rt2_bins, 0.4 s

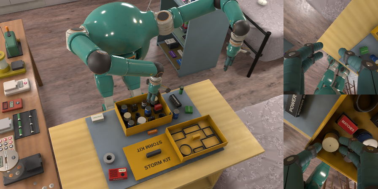R 366 78 775, -9 7 -99, 66 -75 -11, 36, tips 0 -28 145, 12 25 147, -12 25 147. L 415 458 929, 0 0 -100, 64 -77 0, 32, tips 0 25 146, 12 -24 147, -12 -24 147. Base. Camera 1184 -361 1893, -59 26 -76, 37 93 3

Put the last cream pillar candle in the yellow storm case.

0 128 128 137 117 112 141 176 128 128 128 128 129 128 128 129 128 128 128 128 128 128 128 190 128 128 128 128 128 128 128 128 128 128 128 128
